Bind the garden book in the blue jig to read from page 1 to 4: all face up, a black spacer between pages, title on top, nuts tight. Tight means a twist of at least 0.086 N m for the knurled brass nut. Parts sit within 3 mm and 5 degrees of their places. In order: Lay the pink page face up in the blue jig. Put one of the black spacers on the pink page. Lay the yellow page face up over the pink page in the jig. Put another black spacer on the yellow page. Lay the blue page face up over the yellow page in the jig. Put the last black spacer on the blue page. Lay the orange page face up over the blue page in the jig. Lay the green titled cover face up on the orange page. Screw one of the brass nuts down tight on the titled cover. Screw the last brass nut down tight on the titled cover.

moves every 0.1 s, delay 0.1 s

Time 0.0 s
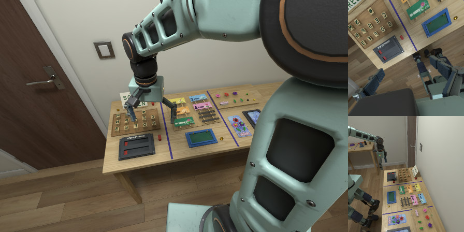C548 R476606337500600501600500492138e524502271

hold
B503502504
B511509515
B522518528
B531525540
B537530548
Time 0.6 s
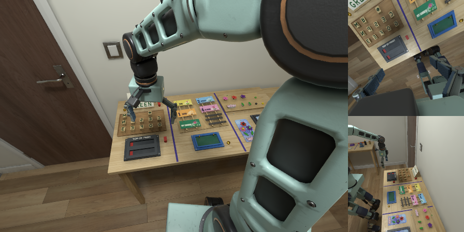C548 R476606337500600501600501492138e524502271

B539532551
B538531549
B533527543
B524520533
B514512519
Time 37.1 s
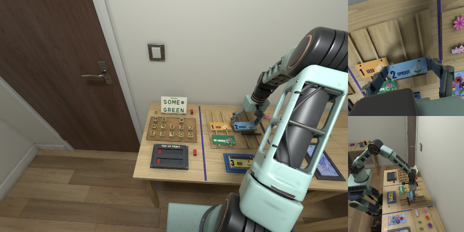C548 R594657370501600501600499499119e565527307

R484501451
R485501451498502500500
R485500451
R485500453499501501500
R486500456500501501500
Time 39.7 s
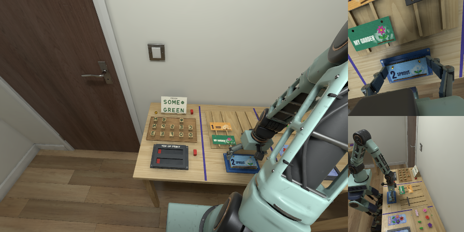C548 R580663326499600500600501495119e562515291

R500494500
R500492499
R500492500
R501494501
R502497502
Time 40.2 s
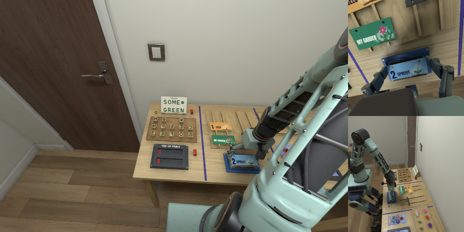C548 R580660326498600500600502495119e560513289

R501499501
hold
hold
hold
hold
R500502499500500502500
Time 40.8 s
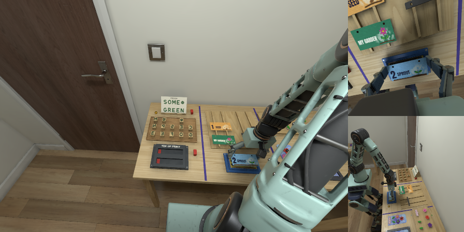C548 R580659326498600500600502495119e561513288

R499503499500501503500
R499504499
R499504499500500501500
R500505500
R501505500
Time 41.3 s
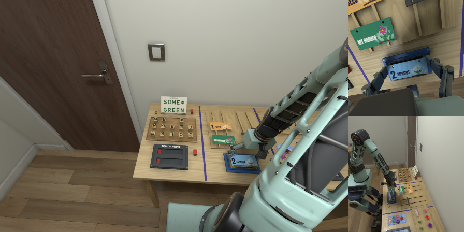C548 R580662326495600500600505494119e563514289

R500505500
R500504500
R500502500
hold
hold
R500501500500500500511
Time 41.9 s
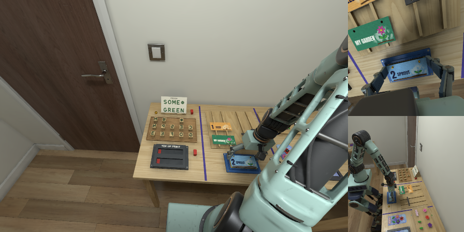C548 R580663326495600500600505494119e564515290

hold
hold
hold
R500496500
R500490500
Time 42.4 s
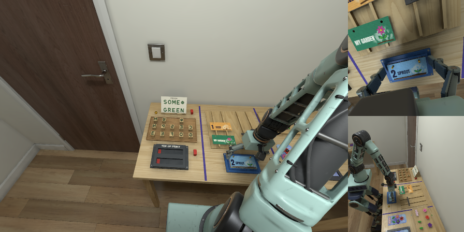C548 R580663326495600500600505494130e564515290

R505485507
R513483519500500499497
R521487531500499499496
R526495539500499499500
R530501543500499498500
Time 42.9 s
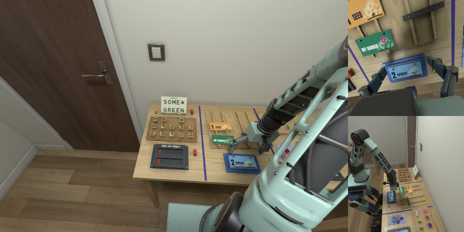C548 R586656336496600501600504495126e565516292

R531502544500498498500
R529501543500498498496
R527502540501499498500
R521504532501500498500
R514505519
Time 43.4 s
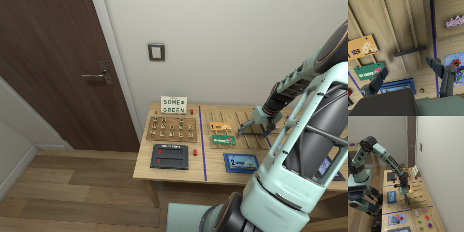C548 R602657358499600500600501497122e571528303

R507505510
R503503503
R501500501
hold
hold
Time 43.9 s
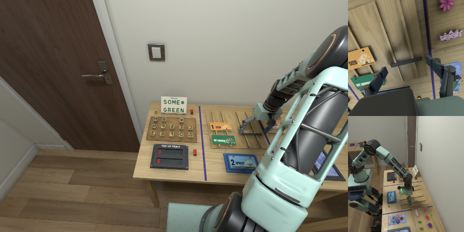C548 R605659362500600500600500497122e572530305

R500502500
R500505500
R500509500500499500500
R501511500
R501509500
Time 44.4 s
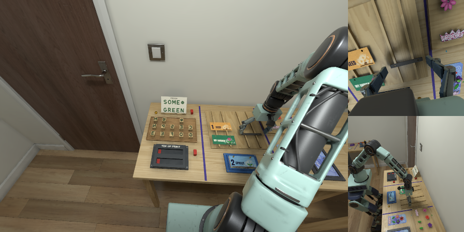C548 R605662362500600500600500498122e573532307

R500506500
R500503500
hold
hold
R500500500500500500482
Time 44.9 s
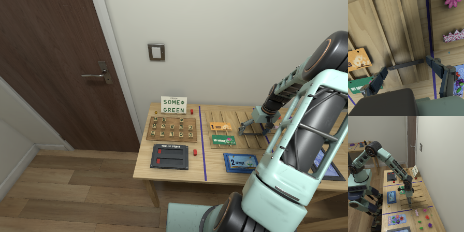C548 R605664362500600500600500498122e573533307

hold
hold
hold
hold
hold
